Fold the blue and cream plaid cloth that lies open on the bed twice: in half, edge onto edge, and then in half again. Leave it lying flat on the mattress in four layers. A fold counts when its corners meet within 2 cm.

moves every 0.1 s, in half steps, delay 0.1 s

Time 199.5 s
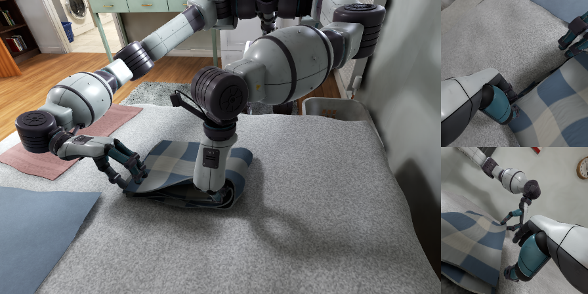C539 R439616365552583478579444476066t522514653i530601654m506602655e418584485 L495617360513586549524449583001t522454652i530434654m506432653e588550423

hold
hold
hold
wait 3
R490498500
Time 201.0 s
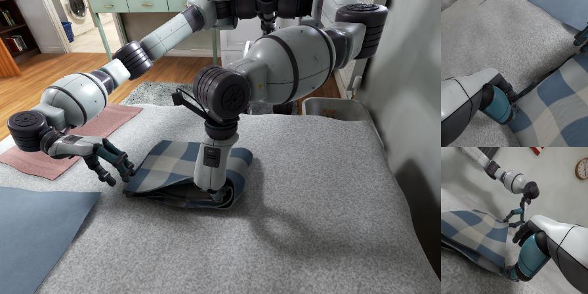C539 R428620371551583478580444476066t522514653i530601654m506602655e415585489 L495616361511586549525450583001t522454652i530434654m506432653e591551423

R495522521 L505494504502500509500
R505518514 L507494502502500509500
R506514508 L506494501503500508500
R507508502 L504496502502500506500
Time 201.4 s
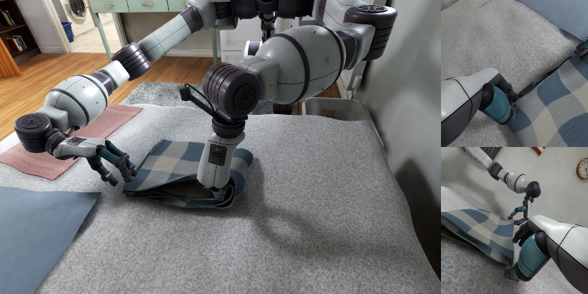C539 R427625375551583477580444476066t522514653i530601654m506602655e412587493 L497615361505586550528451582001t522454652i530434654m506432653e596552422

L501498502501500504500
hold
hold
L500500500
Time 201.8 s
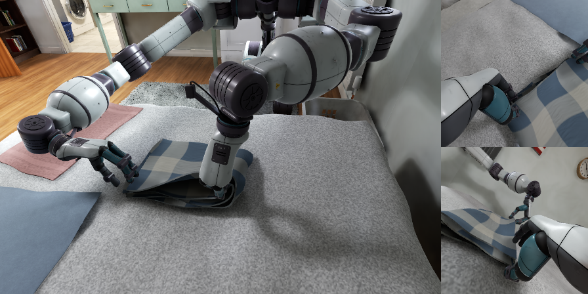C539 R428625375551583478580444476066t522514653i530601654m506602655e412588493 L497614362503586551530451582001t522454652i530434654m506432653e598552422

hold
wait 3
L496506501498500497500
L491516502495498494500e486494501
L488526504494498492500e481494501
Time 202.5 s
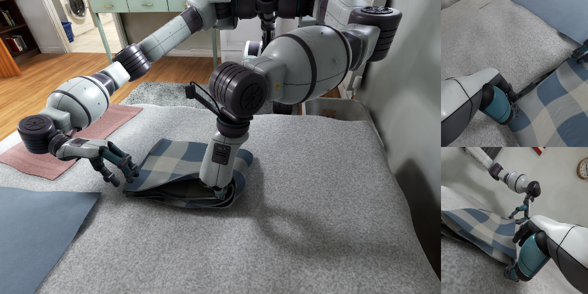C539 R428625375551583478580444476066t522514653i530601654m506602655e412588493 L496615362504587550529451582001t522454652i530434654m506432653e596552422

R500502500 L487530502493500490500
L488534504493500490500
L490536503494500492500
R500500500 L496532501495500494500
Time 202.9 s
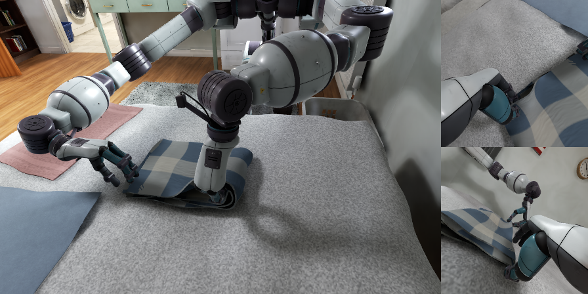C539 R428625375551583478580444476066t522514653i530601654m506602655e413588493 L494622362510588546525453585001t523454652i530433654m506432653e592553423

L498524501496500495500
L503514500
L503508498
L508504497
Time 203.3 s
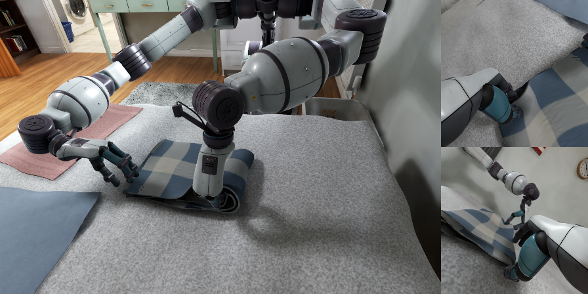C539 R428625375551583478580444476066t522514653i530601654m506602655e413588493 L494626362512589544524454586001t523454652i530433654m506433652e591554423

L510502497
R500500500 L515500497
L515500497
L515500497
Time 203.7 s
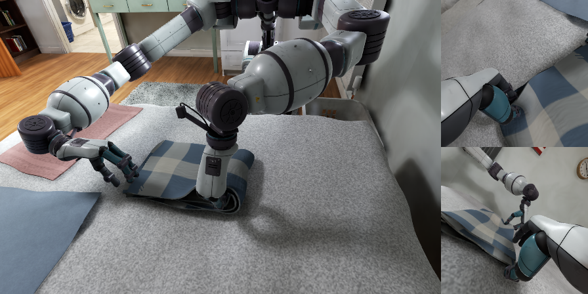C539 R428625375551583478580444476066t522514653i530601654m506602655e413588493 L496626362512589544524454586001t523454652i530433654m506433653e593554423

L512500496
L508500497
hold
hold
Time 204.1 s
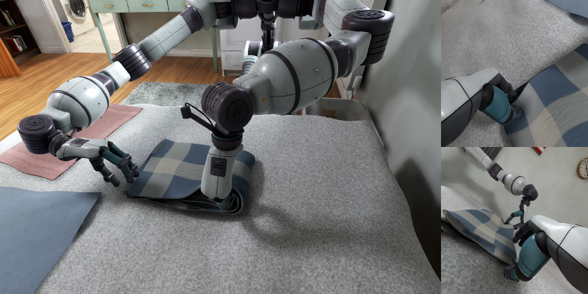C539 R428625375551583478580444476066t522514653i530601654m506602655e413588493 L498626361512589544524454586001t523454652i530433654m506432653e595555423

hold
L500494500501500502500
R500502497 L500486500502500503500
R504502495500500503500 L497478500504500505500
R508502494 L493472498505500506500e503488500
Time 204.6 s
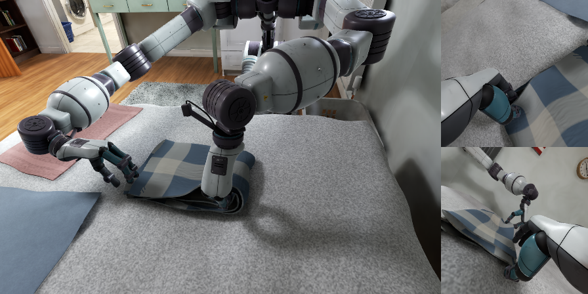C539 R428626374551583478580445476066t522514653i530601654m506602655e413588493 L498624361510588545525453585001t523454652i530433654m506432653e595554422

R508502494500500503500 L492468499506500508500e499486498
R510504493502500503500 L492468499506500508500
R511502495 L496472498505502506500
R511502495 L498478497504502505500
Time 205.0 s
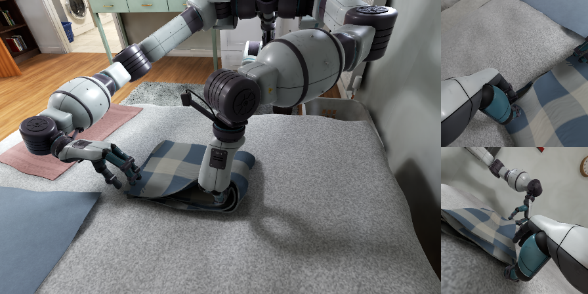C539 R430626373549584478581447476066t522514653i530601654m506602655e414588492 L496617361506587549528452583001t523454652i530433654m506432653e595552422

R509500496498500501500 L497486500502500503500
R511500495 L497492500
R509500496
R510500493
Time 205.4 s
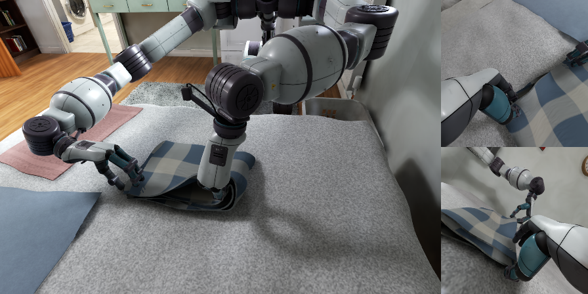C539 R433626372549585478581447476066t522514653i530601654m506602655e414588492 L496615361505587550529451582001t523454652i530433654m506432653e595551422

R508498491
R508498491
R508498491
R508498491
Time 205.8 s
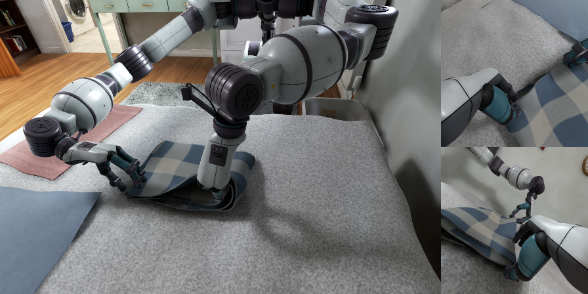C539 R434626370549584478581447476066t522514653i530601654m506602655e415588490 L496615361505587550529451582001t523454652i530433654m506432653e595551422

R507498492
R504498495
R502498496
hold
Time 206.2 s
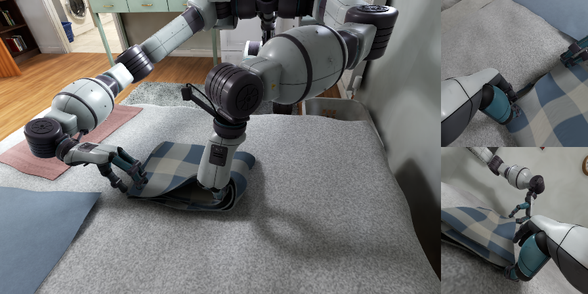C539 R435626369549584478581447476066t522514653i530601654m506602655e416588489 L496615361505587550529451582001t523454652i530433654m506432653e595551422

hold
hold
L502506499499500498500
L503510498496500495500
L504516499495500494500
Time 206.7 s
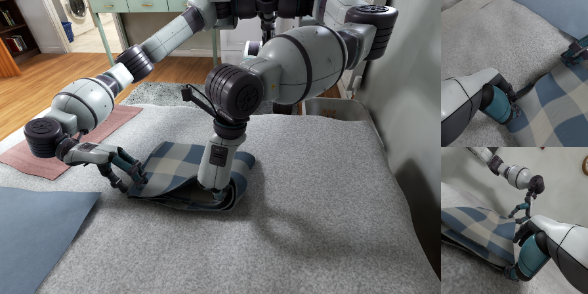C539 R435626369549584478581447476066t522514653i530601654m506602655e416588489 L496616360506587549528452583001t523454652i530433654m506432653e595552422

L503518498494500492500
L505520496494498492500
L505516496494498492500
L505512496495500494500
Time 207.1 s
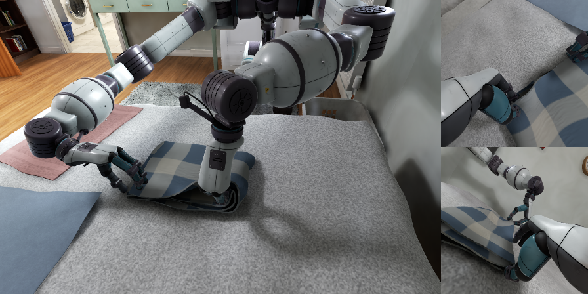C539 R435626369549584478581447476066t522514653i530601654m506602655e416588489 L498620360511589545524454585001t523454652i530433654m506432653e594552422

hold
L504498505t500491498i499506498m500501500
L505492511t499498500i499499500m500497501
L504492509t498506501i500490500m500491501
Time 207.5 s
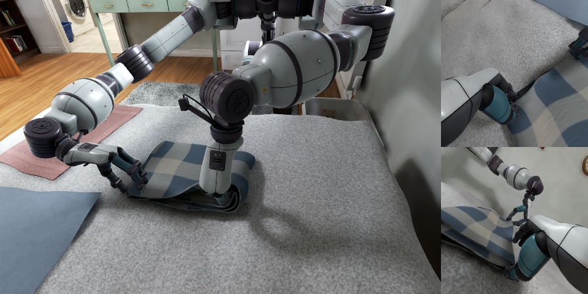C539 R435626369549584478581447476066t522514653i530601654m506602655e416588489 L498620360512589544524454586002t523454652i530432654m506431654e595551422

L501494504t498503501i500494501m500496501
Lt499507501i500491501m500494501
L500498500t500503501i500497501m500498501
L499496498t500505500i500495500m500495500
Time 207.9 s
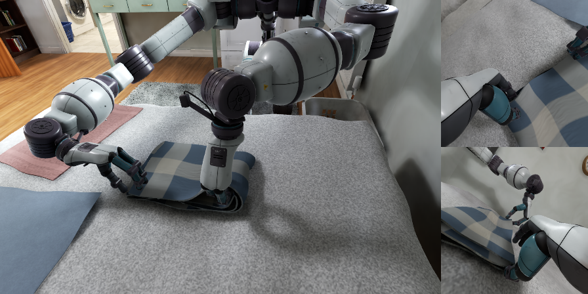C539 R435626369549584478581447476066t522514653i530601654m506602655e416588489 L498619361512589544524454586016t521460653i530423655m506424655e595551422

L499494496t500501500i500501500m500500499
L498496494t500503500i500497500m500497500
L498498491t500501500i500500499m500499500
L499498488t500504500i500496500m500496500e487492499
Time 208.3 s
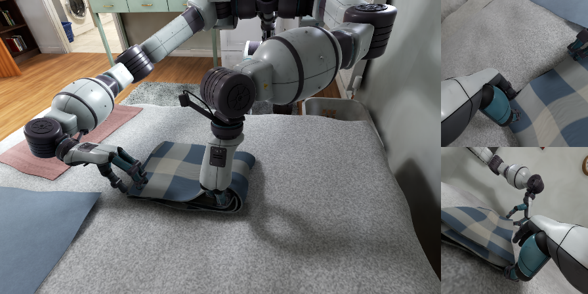C539 R435626369549584478581447476066t522514653i530601654m506602655e416588489 L498618360512589544524454586021t521463653i530421655m506421654e594551422

L499496486t500501500i500499500m500499500
L497494485t500504500i500496500m500497500
L497496482t500501500i500499500m500499500
L495498484t500505500i500496500m500496500
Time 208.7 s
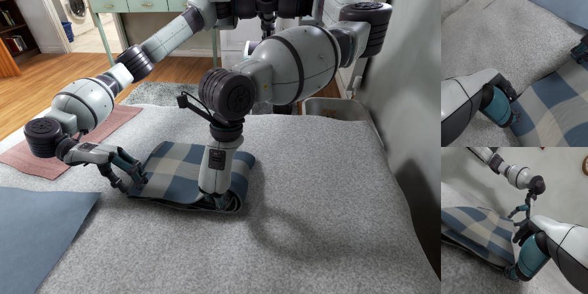C539 R435626369549584478581447476066t522514653i530601654m506602655e416588489 L498617356512589545524454585027t521466653i530418655m506418654e591550423

L495498484t500501500i500499500m500499500
L498492484497500500500t500504500i500496500m500496500
L498484484496500501500t500506500i500494500m500494500
L498472487492500503500t500510500i500490500m500490500
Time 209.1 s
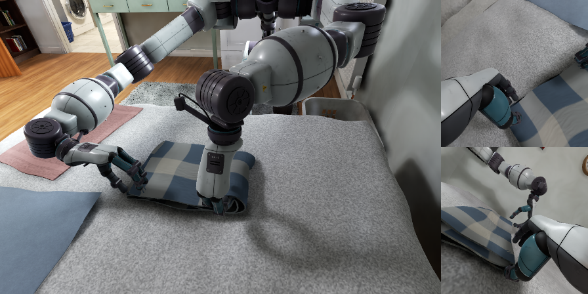C539 R435626369549584478581447476066t522514653i530601654m506602655e416588489 L497616353512589543524455586035t521470653i530414655m505414654e588549423

L497466492491500502500t501511500i500489500m500489500
L500464497493500500500t501510500i500491500m500491500
L500468500494500502500
L500480500t500503500
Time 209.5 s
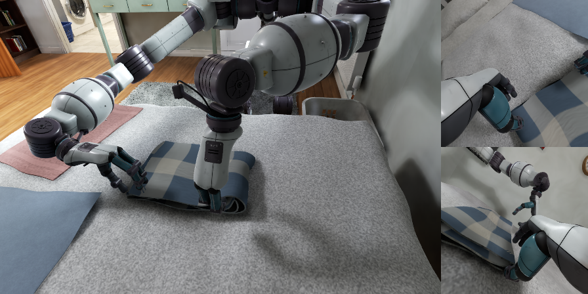C539 R435626369549584478581447476066t522514653i530601654m506602655e416588489 L497609352511592538524460588058t522481653i530403655m505403655e591546423

hold
hold
hold
hold
R497500500
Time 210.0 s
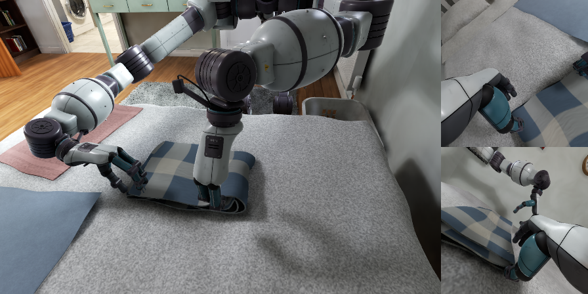C539 R435626369549584478581447476066t522514653i530601654m506602655e416588489 L497608352510592538525461589060t522482653i530402655m505402655e591546423

R492502499503502500500
R487502502
R484500505500500500500
R476496505
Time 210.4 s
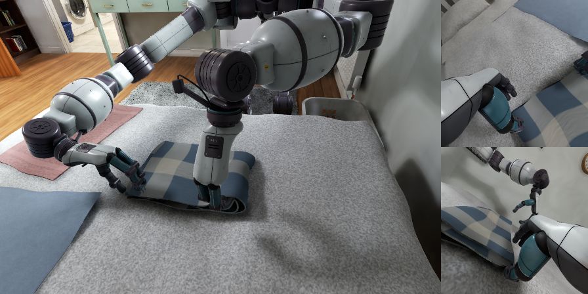C539 R433626369548585478581447475066t522514653i530601654m506602655e416587488 L496608352510592538525461589060t522482653i530402655m505402655e591546423

R472492506e496486501
R466486508497502500500e486484508 Le498492501
R461478511497504500500e483486515
R458468514497506500500
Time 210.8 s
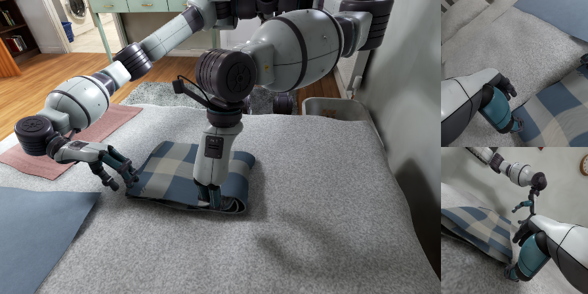C539 R427624370549584477581447475066t522514653i530601654m506602655e414584489 L497608352510592538525461589060t522482653i530402655m505402655e591544423

R461464514496506501500
R465466513
R473470510497504500500
R480478507
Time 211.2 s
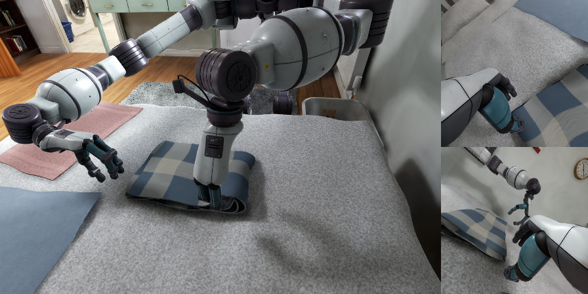C539 R419616373548584473580446474066t522514653i530601654m506602655e410582494 L497608352510592538525461589060t522482653i530402655m505402655e591544423

R488486507 L500500500
hold
L502502499
R500500500
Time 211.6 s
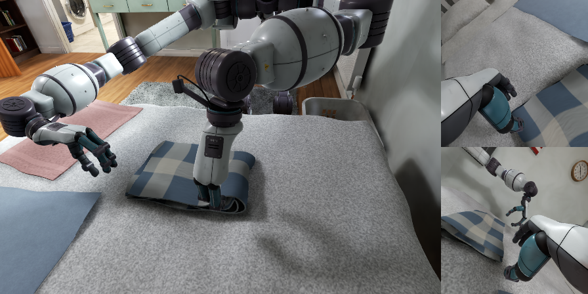C539 R417614374547584472580446473066t522514653i530601654m506602655e409582495 L497608352510592538525461589060t522482653i530402655m505402655e591545423

hold
Rt500502500i500498500m500498500
R508502501501498504500i500499500m500499500
R516506505504494509500t500507500i500496500m500498500
R526504508507492512500t500502500m500497500
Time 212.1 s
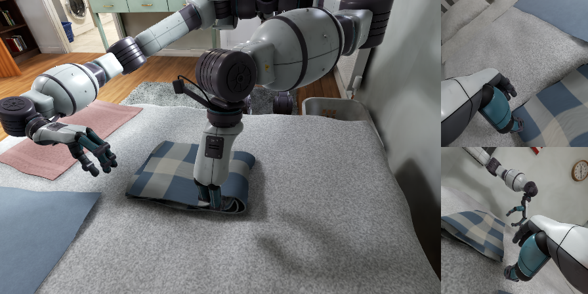C539 R418614374546585473581448474064t522516653i530600654m506600655e409581495 L497608352510592538525461589060t522482653i530402655m505402655e591545423

R533502511508492511500t500504500i500495500m500495500
R539502513507494510500t500504500i500495500m500495500e487494512
R541506515508494511500i500495500m500495500
R541506515508492511500t499504500i500495500m500495500
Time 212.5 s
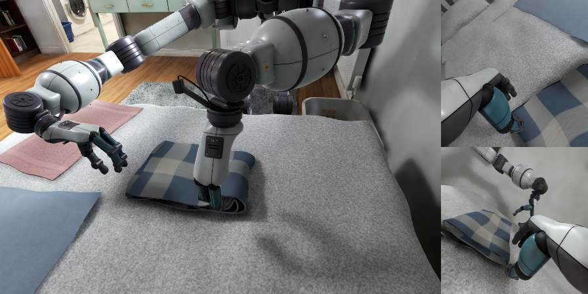C539 R425615377539590480587456475053t522521653i530594655m506595655e406580497 L497608352510592538525461589060t522482653i530402655m505402655e591545423

R542508514507492510500t499504500i500495500m500495500 L500500500
R538512512507492510500i500495500m500495500
R534516512508492511500t500504500i500495500m500495500
R528520511508494511500t500504500i500495500m500495500
